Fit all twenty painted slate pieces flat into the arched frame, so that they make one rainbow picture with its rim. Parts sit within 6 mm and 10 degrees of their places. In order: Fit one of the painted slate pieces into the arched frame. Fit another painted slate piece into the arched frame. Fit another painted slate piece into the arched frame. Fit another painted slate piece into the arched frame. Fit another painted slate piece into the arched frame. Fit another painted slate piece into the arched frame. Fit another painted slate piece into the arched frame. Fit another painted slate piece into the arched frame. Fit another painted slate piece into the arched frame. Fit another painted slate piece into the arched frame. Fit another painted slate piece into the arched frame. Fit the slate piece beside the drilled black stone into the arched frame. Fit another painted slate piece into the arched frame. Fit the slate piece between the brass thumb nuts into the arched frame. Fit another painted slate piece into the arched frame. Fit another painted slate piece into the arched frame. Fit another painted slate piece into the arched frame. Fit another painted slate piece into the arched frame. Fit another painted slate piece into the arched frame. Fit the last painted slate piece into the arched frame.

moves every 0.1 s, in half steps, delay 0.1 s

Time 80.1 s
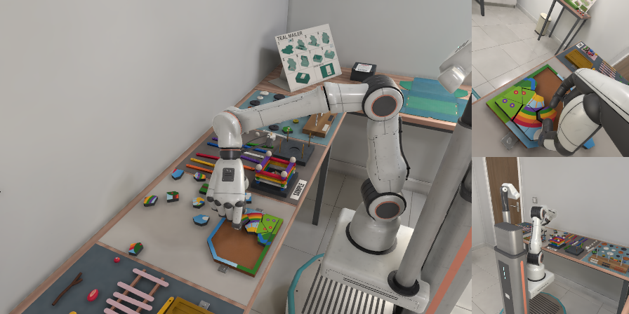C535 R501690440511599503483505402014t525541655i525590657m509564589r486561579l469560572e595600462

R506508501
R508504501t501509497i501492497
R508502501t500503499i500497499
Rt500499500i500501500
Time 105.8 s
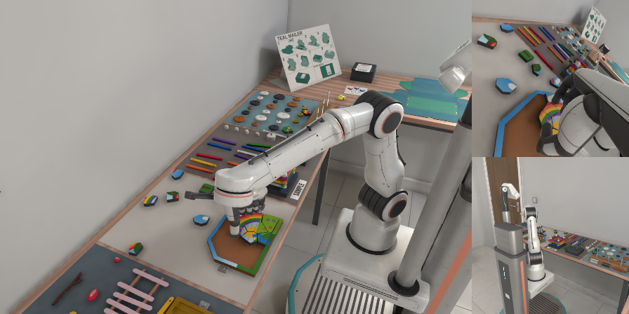C535 R498686436501600503519497598029t523532655i523602656m509563598r486558586l469557577e587604446

R426500594501504504500r500500503l500500502
R424498598502504506500r500500503l500500502
R424500601504504505500
R423500599504504505500r500499502l501499502
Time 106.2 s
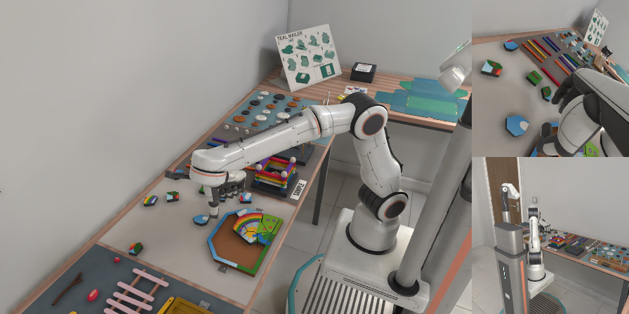C535 R482685455499600503522497597028t523532655i523602656m509562605r486558592l469557582e578607449

R424498598502504506500l501499501
R424498598502504506500l501499501
R426498597502502506500l501499501
R426502594502502506500
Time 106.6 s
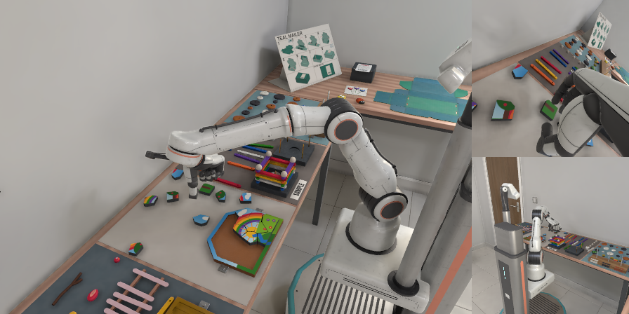C535 R466685477498600504526497597028t523532655i523602656m509562605r486557594l470556584e566613454

R431506590503504508500
R440512578
R448518566502502506500
R465518546
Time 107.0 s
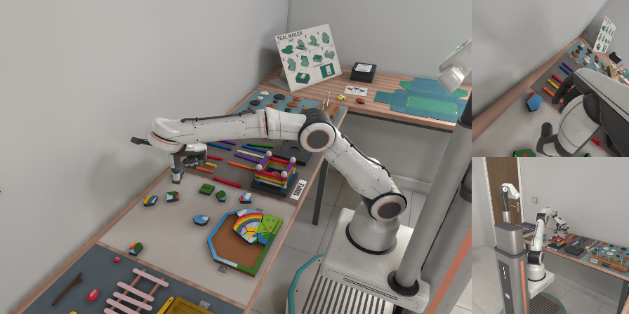C535 R450687497496600505528496596028t523532655i523602656m509562605r486557594l470555585e552624460

R480514526
R490506510502500503500
hold
R502498499
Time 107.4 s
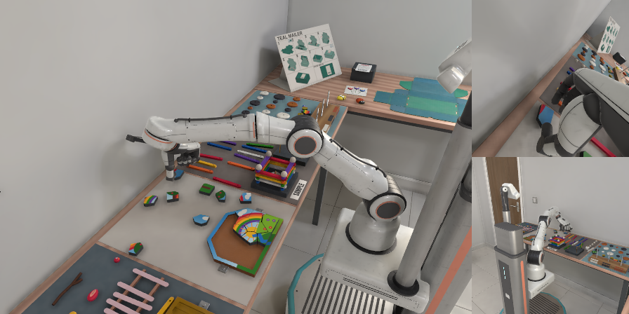C535 R445691504495600506529496596028t523532655i523602656m509562605r486557594l470555585e547630463

hold
hold
hold
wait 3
R504506499
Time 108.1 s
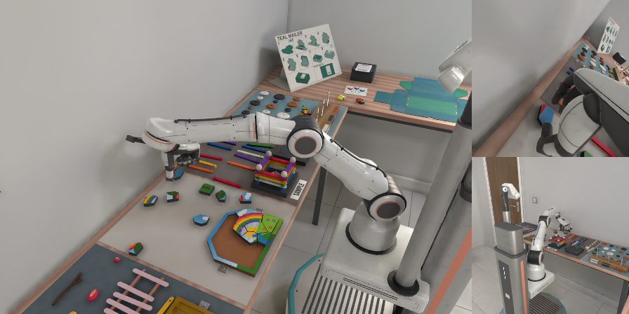C535 R445691504494600506529496596028t523532655i523602656m509562605r486557594l470555585e547630463

R504514499
R503514500
R501508502t500505500i500497501
R503504500t501508500i501495501
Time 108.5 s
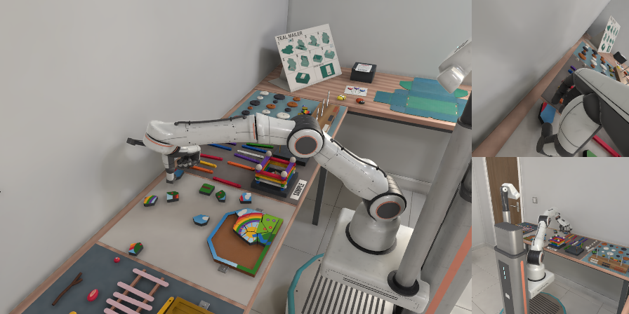C535 R445693504494600506529496596028t523532655i523602656m509562605r486557594l470555585e547630463

hold
Rt500500499i500499499
Rt500503498i500495497m500500499r500501498l500500499
Rt500507497i501491496m500500495r500500496l500500496
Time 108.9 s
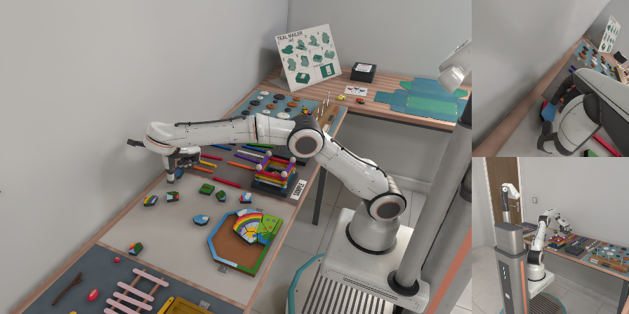C535 R445694503494600506529496596023t524536655i524600657m509562605r486557594l470555585e547629463

Rt501511497i502489496r500500496l501501496
Rm500500495r500500496l501501496
Rm500500496r500500496l501501496
Rm500500496r500500496
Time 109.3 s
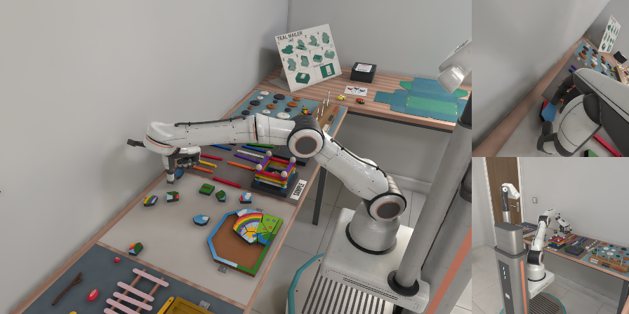C535 R445694504494600506529496596023t524535655i524599656m509562600r486557589l470556580e547629463

R501490502m500500496r500501496l500501497
R503480500m500500496r500501496l500501497
R508472494498492501500m500500496r500501496l500501497
R513468487498480501500t500511496m500500496r499501496l500501497
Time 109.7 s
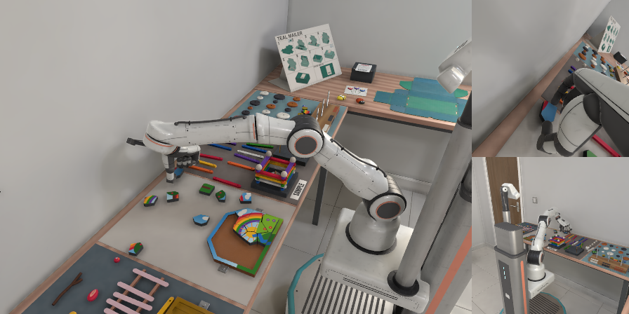C535 R445692504494600506529496596023t524535655i524599656m509562594r486557584l470558576e547629463

R522466480500466500500
R530470471501454502500m500502498r499502498l500501498
R537480463500442503500
R541490458498436501500
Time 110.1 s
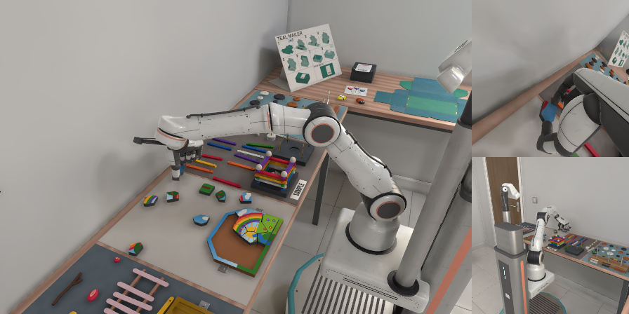C535 R448686499493600504505496600024t524535655i524599656m509562590r486559580l469559573e560617461

R544496455498432501500m500501499r500502499
R544496455498430501500
R544496455497430502500
R541496458497432502500
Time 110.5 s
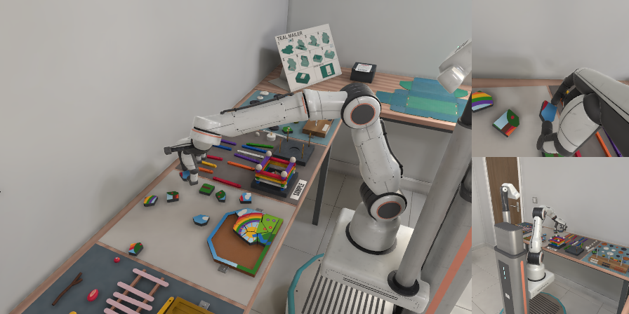C535 R457686489492600500455497589025t524535655i524599656m509564589r486561579l469559572e583604461

R537496460497438500500
R534496463497442500500
R530496466496448501500
R528496471497452502500
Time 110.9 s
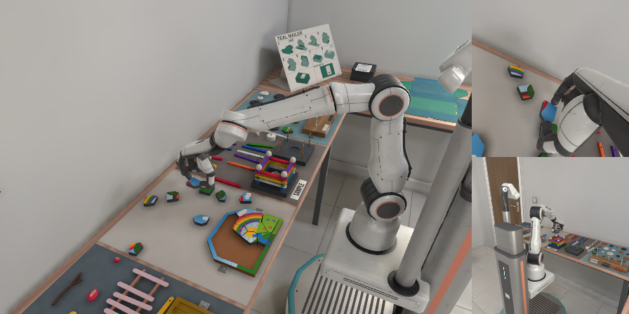C535 R465686479494600496419498558025t524535655i524599656m509565589r486561579l469559572e599599461

R525496473498456501500
R524496476497460500500
R524498476497460500500
R521496475497462500500
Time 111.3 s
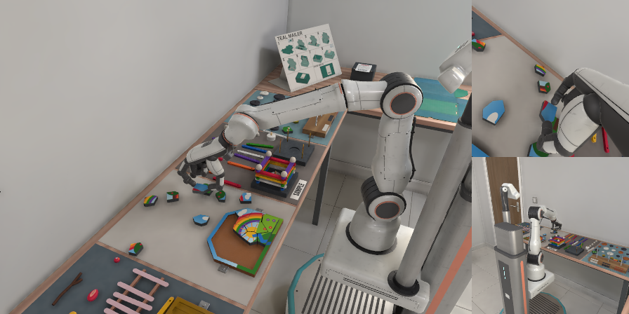C535 R471686473496600494404498528025t524535655i524599656m509565589r486561579l469559572e606598462

R521498475497462500500
R521496475497460500500
R523496474497458500500
R523496471497456500500
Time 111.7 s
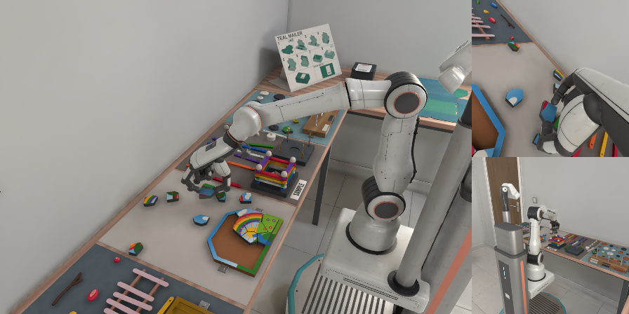C535 R475686467498600493400498498025t524535655i524599656m509565589r486561579l469559572e609598462

R525498467497452500500
R527496466497448500500
R531496462496444498500
R535498460498440497500
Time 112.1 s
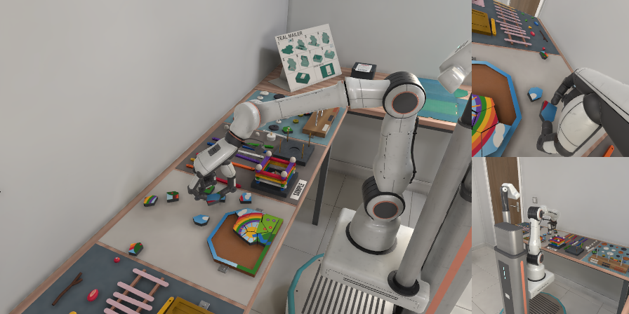C535 R481685460501600493407498464025t524535655i524599656m509565589r486561579l469559572e608598462

R533498458498438497500
R533498458498438497500
R531500462498442497500
R528502468498452497500
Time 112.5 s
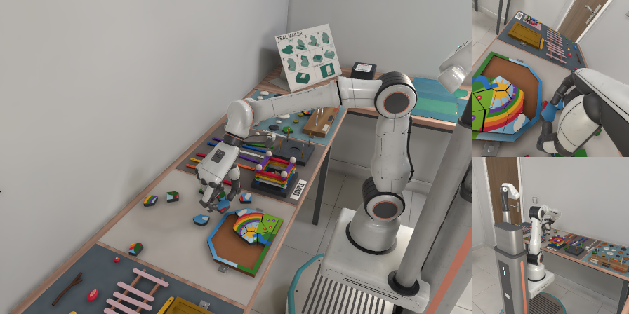C535 R489685451505600495433500426025t524535655i524599656m509565589r486561579l469559572e603599463

R520508477498466497500
R512512486498478497500
R505508493
hold
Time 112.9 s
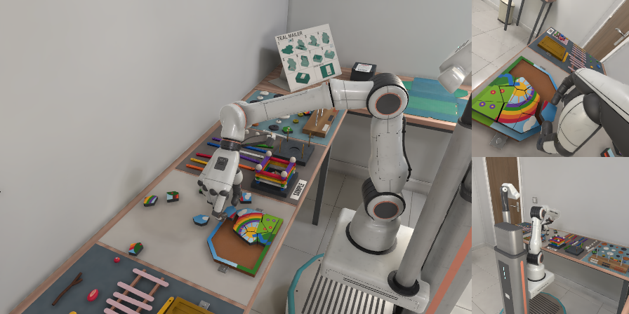C535 R493687446507600497455500411025t524535655i524599656m509565589r486561579l469559572e598600464

hold
hold
R501506502498500497500
R503512500496500495500
